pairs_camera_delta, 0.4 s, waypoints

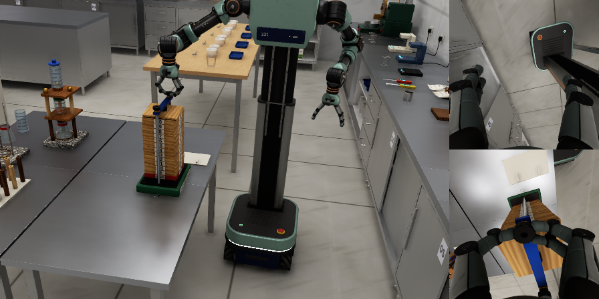R -253 -248 1972, -5 89 45, 93 20 -31, 20, tips 0 -21 128, 12 17 130, -12 16 130. L 524 -150 2186, -4 89 45, -89 -24 39, 126, tips 0 75 145, 12 -74 147, -12 -74 147. Base. Camera 1085, 4 -89 -45

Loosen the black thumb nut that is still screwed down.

R: position x=+1 y=+0 z=+0 rotation rx=+2.5 ry=-49.0 rz=-25.1 grip=-14 thumb thumb_x=+0 thumb_y=+12 thumb_z=-6 index index_x=+0 index_y=-11 index_z=-5 middle middle_x=+0 middle_y=-10 middle_z=-5 | L: position x=+0 y=+0 z=+0 rotation rx=+0.1 ry=-0.4 rz=-0.2 | base forward=+0 left=+0 turn_left=+0.0
